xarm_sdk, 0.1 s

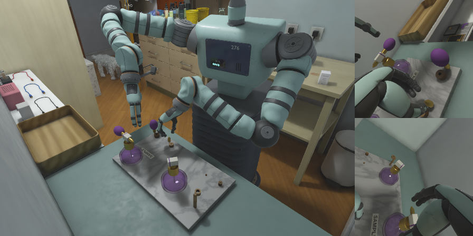R 491 -136 181, 0 0 -100, 76 64 0, 71, tips 13 -2 105, 20 81 105, 5 81 105. L 395 -90 69, 0 0 -100, -87 50 0, 21, tips 12 -23 104, 20 -56 105, 5 -56 105. Base. Camera 897 349 591, -65 -51 -57, -59 81 -4
right.set_servo_cartesian([491.0, -136.0, 181.2, -179.9, 0.0, 130.1])
right.set_gripper_position(745)
right.move_thumb(12.6, -2.4, 104.7)
right.move_index(19.8, 80.7, 105.5)
right.move_middle(5.1, 81.0, 105.3)
left.set_servo_cartesian([395.2, -89.7, 69.1, 179.8, 0.0, -119.9])
left.set_gripper_position(220)
left.move_thumb(12.4, -22.7, 104.4)
left.move_index(20.3, -56.3, 105.1)
left.move_middle(5.3, -55.9, 105.0)
base.move(0.0, 0.0, 0.0)

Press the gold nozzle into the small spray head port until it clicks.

right.set_servo_cartesian([491.0, -135.7, 181.4, -179.8, 0.1, 130.2])
right.set_gripper_position(748)
right.move_thumb(12.8, -2.6, 104.2)
right.move_index(19.8, 80.8, 105.4)
right.move_middle(5.1, 81.0, 105.0)
left.set_servo_cartesian([395.1, -89.1, 68.3, 179.8, 0.1, -119.9])
left.move_thumb(12.4, -22.5, 104.5)
left.move_index(20.4, -56.4, 105.1)
left.move_middle(5.2, -55.8, 104.7)
base.move(0.2, 0.1, 0.0)
